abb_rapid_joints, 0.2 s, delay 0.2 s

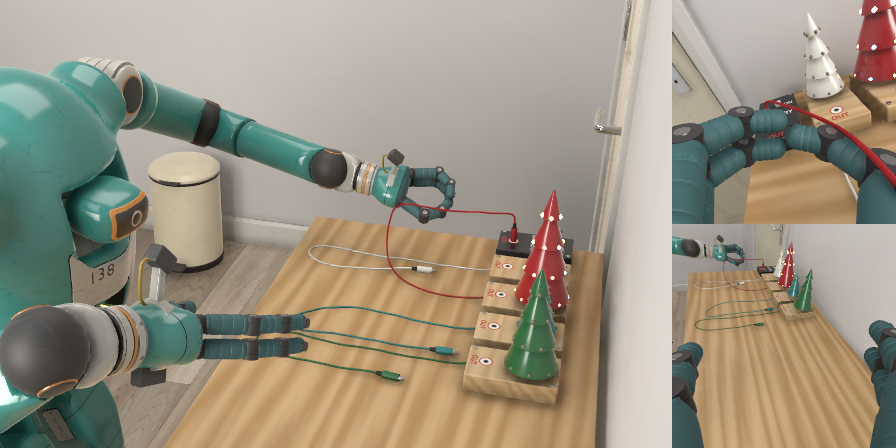R joints 37 63 22 89 -62 90 -145, 479 -351 324, 37 86 -34, 93 -33 17, 126, tips 0 -75 146, 12 74 147, -12 74 147. L joints 12 63 -11 105 -12 -23 143, 585 440 112, 99 1 -15, -5 -92 -38, 0, tips 0 10 130, 12 -6 131, -12 -6 131. Torso joints 471. Base. Camera 787 -1111 846, -23 86 -45, 96 27 1
T_ROB_R: MoveAbsJ [36.5,62.8,21.7,88.6,-62.1,89.5,-144.8], vmax, fine, tool0;
T_ROB_R: g_MoveTo 126.1;
T_ROB_R: Set_thumb [0.0,-74.9,145.6];
T_ROB_R: Set_index [11.5,73.6,146.7];
T_ROB_R: Set_middle [-11.5,73.6,146.7];
T_ROB_L: MoveAbsJ [12.4,63.3,-11.3,104.6,-12.0,-22.9,142.9], vmax, fine, tool0;
T_ROB_L: g_MoveTo 0.0;
T_ROB_L: Set_thumb [0.0,10.0,129.6];
T_ROB_L: Set_index [11.5,-6.1,130.8];
T_ROB_L: Set_middle [-11.5,-5.9,130.7];
Set_torso [470.9];
Set_base [0.0,0.0,0.0];

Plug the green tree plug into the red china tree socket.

T_ROB_R: MoveAbsJ [36.5,62.7,21.5,88.5,-62.2,89.5,-144.9], vmax, fine, tool0;
T_ROB_L: MoveAbsJ [27.3,69.9,-32.1,115.7,-7.8,-46.8,120.8], vmax, fine, tool0;
T_ROB_L: Set_thumb [0.0,2.8,129.7];
T_ROB_L: Set_index [11.5,0.2,130.8];
T_ROB_L: Set_middle [-11.5,0.5,130.7];
